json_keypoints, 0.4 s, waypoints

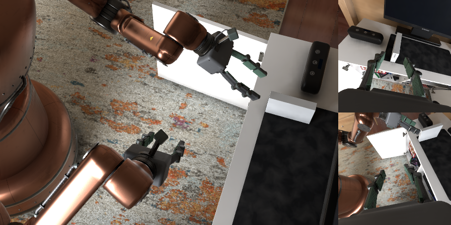R 669 -57 678, 0 71 -71, 100 0 0, 66. L 835 228 599, 79 0 -61, 0 -100 0, 66. Camera 881 -548 1829, -17 44 -88, 95 32 -3
{"right": {"points": [668.7, -142.0, 763.3, 626.2, -57.1, 678.2, 712.2, -57.3, 678.5]}, "left": {"points": [739.5, 228.1, 672.2, 834.7, 184.8, 599.4, 834.9, 270.8, 599.2]}}

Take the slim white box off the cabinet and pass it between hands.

{"right": {"points": [669.0, -142.0, 762.6, 626.4, -57.1, 677.5, 712.4, -57.3, 677.8]}, "left": {"points": [804.8, 224.3, 631.6, 896.9, 201.2, 554.8, 897.1, 247.2, 554.8]}}
